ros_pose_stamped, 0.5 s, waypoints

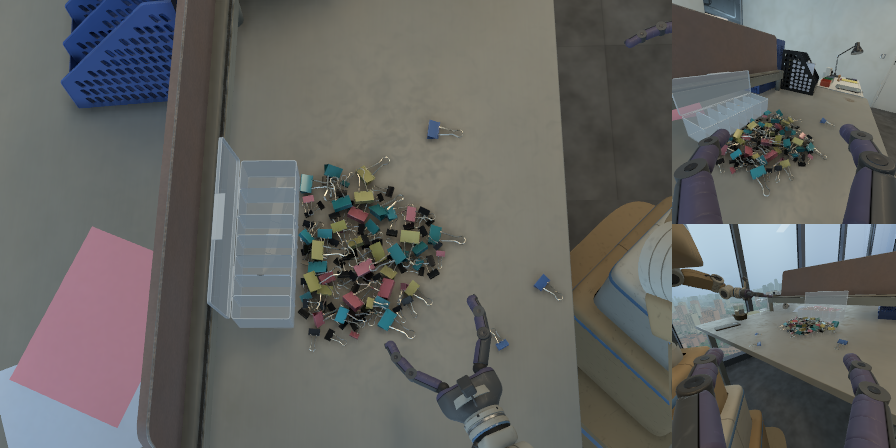R 274 -113 155, 8 99 -7, 99 -9 -13, 126, tips 0 -74 146, 0 74 147. L 233 470 182, 94 -31 -15, -29 -94 16, 121, tips 0 69 146, 0 -68 147. Camera 16 736 1553, 30 -19 -94, -69 -72 -7
right_pose: {position: {x: 0.2739, y: -0.1129, z: 0.1553}, orientation: {x: -0.569, y: -0.460, z: -0.472, w: 0.492}}
right_gripper: {position: 0.1261}
right_thumb: {thumb_x: 0.0000, thumb_y: -0.0744, thumb_z: 0.1461}
right_index: {index_x: 0.0000, index_y: 0.0736, index_z: 0.1467}
left_pose: {position: {x: 0.2326, y: 0.4704, z: 0.1823}, orientation: {x: 0.755, y: -0.059, z: 0.634, w: 0.157}}
left_gripper: {position: 0.1208}
left_thumb: {thumb_x: 0.0000, thumb_y: 0.0692, thumb_z: 0.1464}
left_index: {index_x: 0.0000, index_y: -0.0681, index_z: 0.1470}

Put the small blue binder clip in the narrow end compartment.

right_pose: {position: {x: 0.2734, y: -0.1136, z: 0.1551}, orientation: {x: -0.569, y: -0.460, z: -0.472, w: 0.491}}
left_pose: {position: {x: 0.1770, y: 0.4151, z: 0.1044}, orientation: {x: 0.857, y: -0.095, z: 0.499, w: 0.084}}
left_gripper: {position: 0.0860}
left_thumb: {thumb_x: 0.0000, thumb_y: 0.0542, thumb_z: 0.1465}
left_index: {index_x: 0.0000, index_y: -0.0465, index_z: 0.1469}
